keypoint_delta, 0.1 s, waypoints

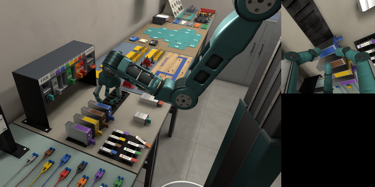R -110 565 747, -15 99 7, 10 9 -99, 37, tips 0 -26 152, 23 13 152, -24 14 153. Base. Camera 684, 4 58 82, 100 -7 0

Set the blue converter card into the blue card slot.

R503502494502501500505500491t500500500i500501500m499501500 B500500500
